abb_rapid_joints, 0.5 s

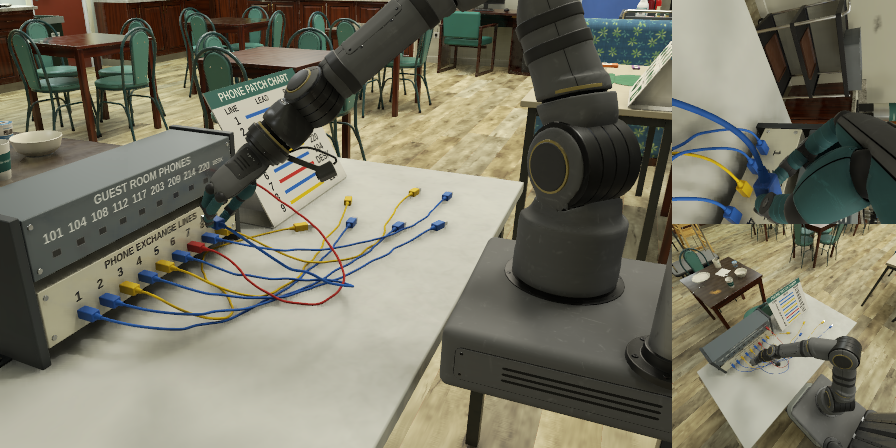R joints 42 21 56 120 50 9 -127, 516 125 989, 52 -15 -84, 28 96 0, 5, tips 13 27 105, 13 51 105, 6 38 52. Torso joints 571. Base. Camera 48 768 1312, 37 -84 -39, -91 -40 0
MoveAbsJ [42.3,21.0,55.5,120.1,50.0,8.9,-127.4], vmax, fine, tool0;
g_MoveTo 5.0;
Set_thumb [13.1,26.8,104.7];
Set_index [13.1,50.6,105.1];
Set_middle [5.7,38.2,52.4];
Set_torso [571.2];
Set_base [0.0,0.0,0.0];

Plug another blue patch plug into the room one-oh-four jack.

MoveAbsJ [8.2,39.8,31.9,85.9,29.6,25.9,-116.1], vmax, fine, tool0;
g_MoveTo 0.0;
Set_thumb [14.6,36.6,102.1];
Set_index [14.1,41.3,102.0];
Set_middle [5.7,38.2,52.3];
